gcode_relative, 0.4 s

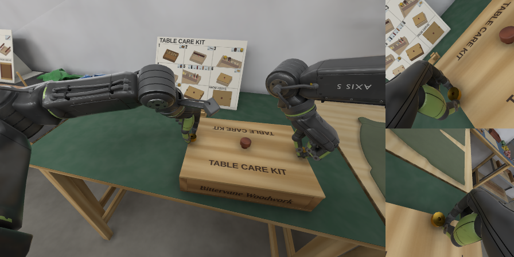R 462 -201 86, 0 0 -100, -24 -97 0, 0, tips 17 40 121, 17 49 122, 6 45 62, -11 43 56, -22 42 51. L 466 109 91, 1 0 -100, -98 21 -1, 11, tips 16 -29 124, 15 -65 126, 7 -45 63, -10 -43 56, -22 -42 51. Base. Camera 105 20 416, 76 18 -63, 22 -97 0

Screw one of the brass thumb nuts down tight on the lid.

T1 G91 G1 X0.0 Y0.2 Z-0.4 A-0.3 B0.1 C-1.8 S0.0
T1 M100 (thumb) -4.8 -23.1 15.2
T1 M100 (index) -6.0 25.2 16.2
T1 M100 (middle) 0.1 -1.6 11.6
T1 M100 (ring) 0.8 -2.9 9.9
T1 M100 (little) 0.4 -2.5 7.6
T2 G91 G1 X0.0 Y0.0 Z0.0 A0.0 B0.0 C0.0 S0.0
